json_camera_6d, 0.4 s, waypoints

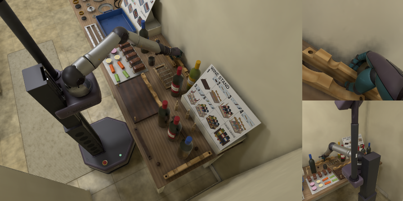R 197 -350 1579, 21 39 90, 87 -49 0, 39, tips 15 20 125, 24 74 126, 7 74 125, -10 40 66, -22 39 60. Base. Camera 1255, -2 -49 -87
{"arm": {"position": [0.197, -0.350, 1.579], "rotation": [-0.440, -0.781, 0.444, 0.872, -0.489, 0.005], "gripper": 0.039, "thumb": [0.015, 0.020, 0.125], "index": [0.024, 0.074, 0.126], "middle": [0.007, 0.074, 0.125], "ring": [-0.010, 0.040, 0.066], "little": [-0.022, 0.039, 0.060]}, "base": [0.000, 0.000, 0.000]}

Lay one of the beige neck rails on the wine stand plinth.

{"arm": {"position": [0.196, -0.350, 1.580], "rotation": [-0.440, -0.781, 0.444, 0.872, -0.489, 0.004], "gripper": 0.035, "thumb": [0.015, 0.024, 0.125], "index": [0.024, 0.070, 0.126], "middle": [0.007, 0.071, 0.125], "ring": [-0.010, 0.040, 0.066], "little": [-0.021, 0.039, 0.059]}, "base": [0.000, 0.000, 0.000]}
